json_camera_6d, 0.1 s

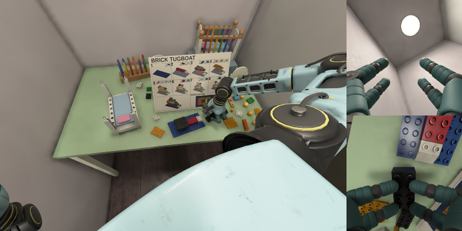R 213 6 727, 0 54 84, -55 -70 45, 12, tips 19 -15 108, 19 14 108, -19 15 108, -19 -15 108. L -315 83 147, 15 -74 -66, 81 -30 51, 46, tips 19 31 131, 19 -32 131, -19 -31 131, -19 31 131. Base. Head -34 57. Camera 658, 0 -54 -84
{"right": {"position": [0.213, 0.006, 0.727], "rotation": [-0.835, 0.464, -0.296, -0.550, -0.702, 0.452], "gripper": 0.012, "thumb": [0.019, -0.015, 0.108], "index": [0.019, 0.014, 0.108], "middle": [-0.019, 0.015, 0.108], "ring": [-0.019, -0.015, 0.108]}, "left": {"position": [-0.315, 0.083, 0.147], "rotation": [0.572, 0.606, -0.553, 0.807, -0.296, 0.511], "gripper": 0.046, "thumb": [0.019, 0.031, 0.131], "index": [0.019, -0.032, 0.131], "middle": [-0.019, -0.031, 0.131], "ring": [-0.019, 0.031, 0.131]}, "base": [0.000, 0.000, 0.000], "head": [-0.602, 1.000]}

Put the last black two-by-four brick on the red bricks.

{"right": {"position": [0.206, -0.004, 0.710], "rotation": [-0.794, 0.512, -0.328, -0.608, -0.667, 0.430], "gripper": 0.000, "thumb": [0.019, -0.009, 0.104], "index": [0.019, 0.004, 0.101], "middle": [-0.019, 0.004, 0.100], "ring": [-0.019, -0.004, 0.100]}, "left": {"position": [-0.315, 0.083, 0.147], "rotation": [0.572, 0.606, -0.553, 0.807, -0.296, 0.511], "gripper": 0.046, "thumb": [0.019, 0.032, 0.130], "index": [0.019, -0.032, 0.131], "middle": [-0.019, -0.032, 0.131], "ring": [-0.019, 0.031, 0.132]}, "base": [0.000, 0.000, 0.000], "head": [-0.601, 1.000]}
